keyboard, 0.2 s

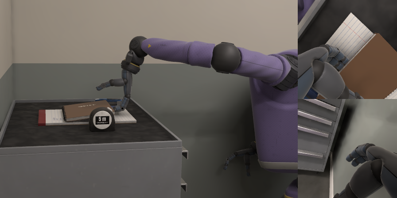R 401 616 1836, -28 91 -31, -95 -21 22, 83, tips 17 -11 104, 26 92 107, 7 92 107. L -134 237 1409, -88 47 -11, -47 -88 -6, 69, tips 17 1 106, 26 -84 107, 7 -84 107. Camera 1259, 0 16 99, 100 -2 0

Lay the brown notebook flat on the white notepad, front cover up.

L> d12 r4 w2 x3 index 0 3 0 middle 0 1 0
